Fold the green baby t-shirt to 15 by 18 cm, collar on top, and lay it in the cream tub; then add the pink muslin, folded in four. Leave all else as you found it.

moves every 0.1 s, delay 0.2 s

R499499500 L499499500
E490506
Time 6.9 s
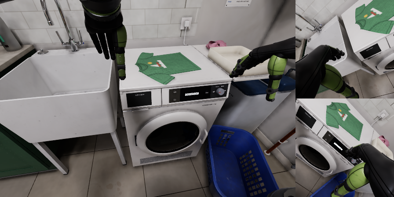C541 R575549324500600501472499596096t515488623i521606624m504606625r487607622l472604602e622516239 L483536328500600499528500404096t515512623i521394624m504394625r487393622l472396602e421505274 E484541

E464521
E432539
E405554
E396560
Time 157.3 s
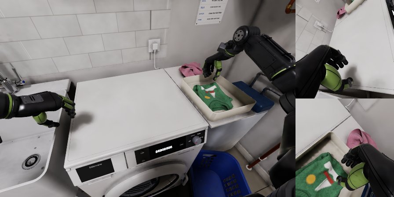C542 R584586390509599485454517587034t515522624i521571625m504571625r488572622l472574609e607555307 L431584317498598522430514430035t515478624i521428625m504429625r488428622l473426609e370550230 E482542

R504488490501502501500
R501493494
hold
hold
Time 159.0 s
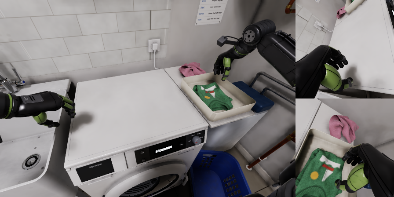C542 R590580382501599488502512599054t515512624i521581625m504581625r488582622l473584609e616554297 L431584318498598522430514430035t515478624i521428625m504429625r488428622l473426609e370550231 E482542

R504500496501518499500l500502500
R503501496501518499500t500496500i500504500m500504500r500504500l500503500
R503501495501517500500e501497501
R504501495501517500500t500496500i500504500m500504500r500504500l500503499
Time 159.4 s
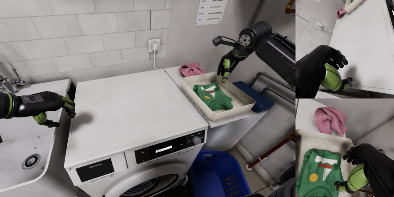C542 R592581381499599490529510595062t515508624i521585625m504585625r487586622l472589609e616554297 L431584318498598522430514430035t515478624i521428625m504429625r488428622l473426609e370550231 E482542

R505500495501518499500
R503501495501517499500t500496500i500503500m500504500r500503500l500504498
R503501496501517499500r500502500
R504502496501516499500t500496500i500504500m500504500r500504500l500504498
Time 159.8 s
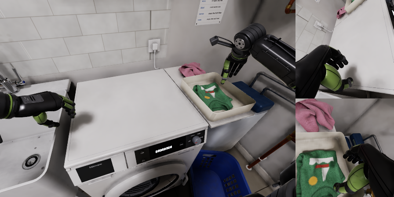C542 R594582379497600492553509584070t515504624i521590625m504590625r487590622l472591609e616553297 L431585318498598522430514430035t515478624i521428625m504429625r488428622l473426609e370550231 E482542

R504502496501516500500r500503500
R503502496501516500500t500496500i500504500m500503500r500504500l499506497
R503502496500515499500
R503502496500514499500t500496500i500503500m501504500r500504500l499506497
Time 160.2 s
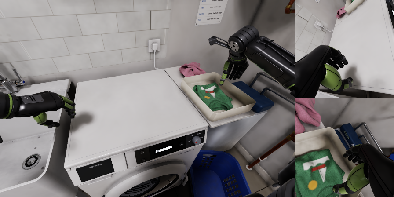C542 R596583378496600494573507568079t515500624i521594625m503594625r487594622l473592608e615554299 L431585318498598522430514430035t515478624i521428625m504429625r488428622l473426609e370550231 E482542

R503502496501513500500
R503502496501512500500t500497500i500504500m500504500r500504500l499507497
R503503497500511499500t500498500
R503503498500510499500t500497500i499504500m500504500r500503500l499506497
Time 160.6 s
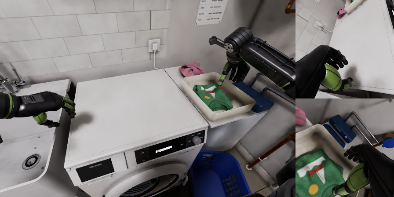C542 R597585377495600496586506550087t515496624i521597625m504598625r487598622l473594607e613555301 L431585318498598522430514430035t515478624i521428625m504429625r488428622l473426609e370550231 E482542

R502503498501509500500r500502500
R502503497501508500500t500497499i500503499m500504500r500504500l500503498
R502503497500507500500
R501503498500505500500t500496499i500503499m500503500r500504500l500504498
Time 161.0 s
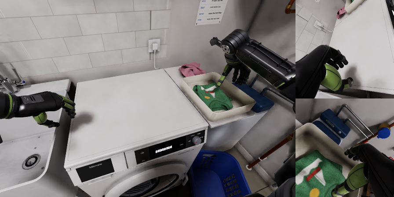C542 R598587376495600498593506536096t515492624i521603625m504602625r487602622l472600605e612556302 L431585318498598522430514430035t515478624i521428625m504429625r488428622l473426609e370550231 E482542

R501504499500503500500
R501504499500502499500
R501506499m500501500l500502499
R500509499
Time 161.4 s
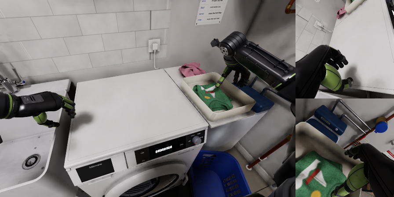C542 R599589376495600498596506528096t515488623i521604625m504605625r487607622l472603603e611556303 L431585318498598522430514430035t515478624i521428625m504429625r488428622l473426609e370550231 E482542

R500513499
R500516499e503502496
R501518499e503502496
R501518499e502504497
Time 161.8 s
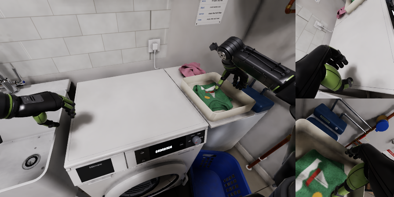C542 R600593376495600498596505527096t515487623i521606624m504606625r487607622l472605602e611558303 L431585318498598522430514430035t515478624i521428625m504429625r488428622l473426609e370550231 E482542

R500518499e501505498
R500516499e501504498
R500514499
R500510499
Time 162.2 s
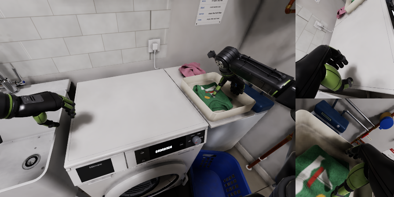C542 R600602376495600498596505527096t515488623i521606624m504606625r487607622l472605602e612559301 L431585318498598522430514430035t515478624i521428625m504429625r488428622l473426609e370550231 E482542

hold
R499500499
hold
hold
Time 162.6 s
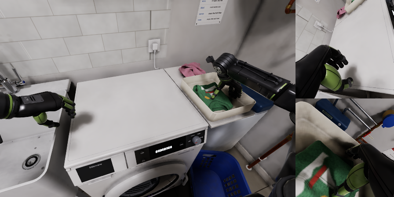C542 R600607376495600498596505527096t515487623i521606624m504606625r487607622l472605602e612560301 L431585318498598522430514430035t515478624i521428625m504429625r488428622l473426609e370550231 E482542

hold
hold
R500500499
R500501499
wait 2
Rt501500500
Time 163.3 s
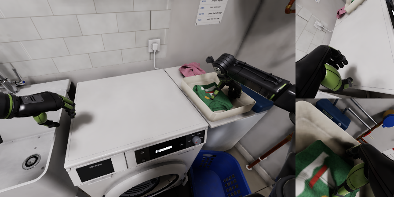C542 R600608376495600498596505527096t515487623i521606624m504606625r487607622l472605602e612561301 L431585318498598522430514430035t515478624i521428625m504429625r488428622l473426609e370550231 E482542

hold
hold
R500500499
R500502499t500501500
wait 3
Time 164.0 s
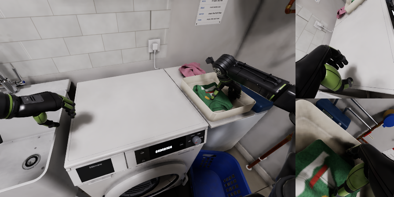C542 R600609376495600498596505527096t515488623i521606624m504606625r487607622l472605602e612561301 L431585318498598522430514430035t515478624i521428625m504429625r488428622l473426609e370550231 E482542

hold
R499500499
R499501499
hold
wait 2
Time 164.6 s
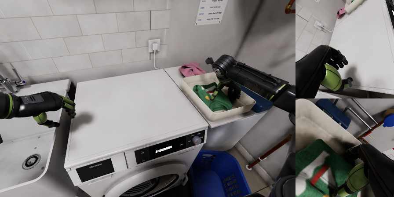C542 R600609376495600498596505527096t515488623i521606624m504606625r487607622l472605602e612561301 L431585318498598522430514430035t515478624i521428625m504429625r488428622l473426609e370550231 E482542

R500501499
R500502499
Rt501500500
hold
hold
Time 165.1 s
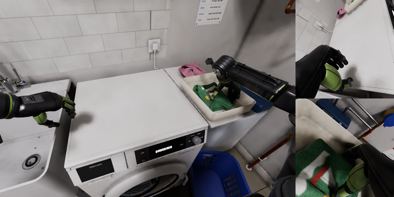C542 R600610376496600498596505527096t515488623i521606624m504606625r487607622l472605602e612561301 L431585318498598522430514430035t515478624i521428625m504429625r488428622l473426609e370550231 E482542

R500499499500500501500
R500497499t501503500i500498500m500498500r500498500l500499501
R499497498t501505501m500497500
R498498498t500507502i500498501m500496500r500496500l500498501
R498498498t500507502l500498501
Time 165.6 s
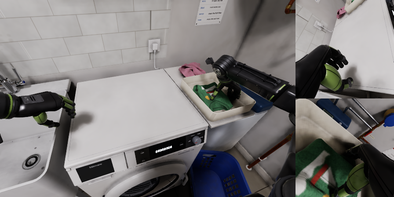C542 R600609376495600498596506527096t516489623i521603625m504605625r487606622l472604603e612561301 L431585318498598522430514430035t515478624i521428625m504429625r488428622l473426609e370550231 E482542

R497499498t500504502i500499500m500496500r500496500l500498501
Rt500502501i500500499l500498501
R498499499t499502501i500497500m500496500r500496500l500499500
R497499499t500506501i500499501m500499500r500495500l500496502
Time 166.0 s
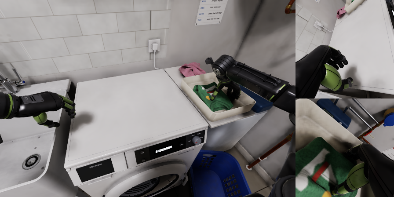C542 R599609376495600498596506527091t516495625i521600626m504601625r487601622l472601604e612561301 L431585318498598522430514430035t515478624i521428625m504429625r488428622l473426609e370550231 E482542

R497499498t500513501i500495502m500498500
R497499498t500517501i500492502m500497500
R498500498
Rt500510500i500495500m500497500r500498500l500498501
